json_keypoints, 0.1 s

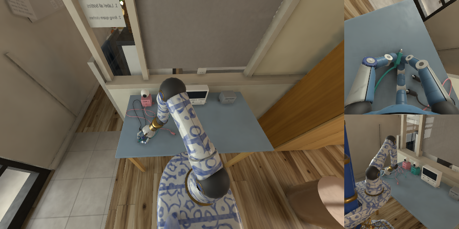R 387 341 18, -14 68 -72, 90 38 19, 6, tips 0 -20 146, 5 2 147, -6 2 147. Base. Camera 14 145 787, 60 -5 -80, -9 -100 0
{"arm": {"points": [403.6, 258.9, 104.2, 375.9, 335.6, 15.2, 399.0, 345.4, 20.2], "thumb": [0.0, -20.3, 145.9], "index": [5.4, 2.1, 147.1], "middle": [-6.0, 1.9, 147.1]}, "base": [0.0, 0.0, 0.000]}

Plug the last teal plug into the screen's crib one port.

{"arm": {"points": [404.7, 257.7, 113.7, 367.3, 330.8, 23.1, 409.5, 348.3, 31.8], "thumb": [0.0, 3.7, 131.9], "index": [-27.6, -15.9, 116.1], "middle": [27.0, -15.2, 116.1]}, "base": [0.2, 0.0, 0.000]}
